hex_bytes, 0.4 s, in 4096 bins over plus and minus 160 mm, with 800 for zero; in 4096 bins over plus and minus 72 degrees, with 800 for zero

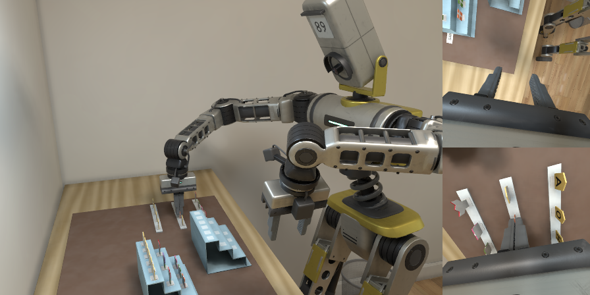R -147 568 1167, 0 100 -1, -97 0 -26, 0. L 123 385 695, -6 94 34, 96 -3 26, 52. Base. Camera 605, -1 29 96, 100 2 0

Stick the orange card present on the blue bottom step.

975779442800800800FFB800800800800800800866800800800
